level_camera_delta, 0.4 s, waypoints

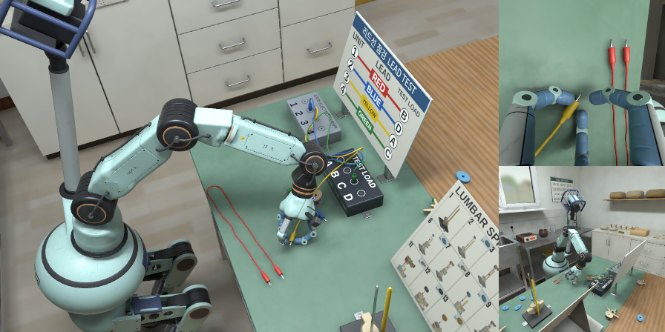R -25 1314 882, -30 85 -43, -95 -26 15, 25, tips 0 -20 132, 18 10 132, -18 10 132. Base. Camera 1322, -7 74 66, 100 10 0

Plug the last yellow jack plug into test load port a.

R488500511500500500501t500500500i500500499m500500500 B500500500
